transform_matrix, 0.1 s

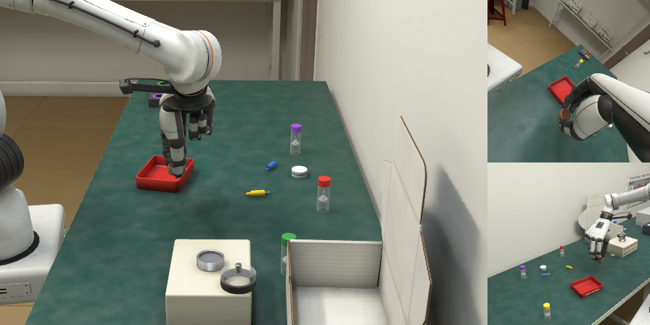R 433 -23 909, 0 2 -100, 2 100 2, 26, tips 21 41 176, 34 88 178, 9 89 178, -14 61 80, -31 59 72. Camera 338 -1325 1472, 16 90 -40, 99 -17 1
matrix: -1.000 0.017 -0.005 0.433 0.017 1.000 0.021 -0.023 0.005 0.021 -1.000 0.909; gripper: 0.026; thumb: 0.021 0.041 0.176; index: 0.034 0.088 0.178; middle: 0.009 0.089 0.178; ring: -0.014 0.061 0.080; little: -0.031 0.059 0.072

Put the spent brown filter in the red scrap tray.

matrix: -0.998 -0.061 0.000 0.429 -0.061 0.997 0.039 0.038 -0.002 0.039 -0.999 0.905; gripper: 0.011; thumb: 0.022 0.052 0.173; index: 0.033 0.083 0.176; middle: 0.009 0.084 0.176; ring: -0.014 0.062 0.079; little: -0.030 0.059 0.072
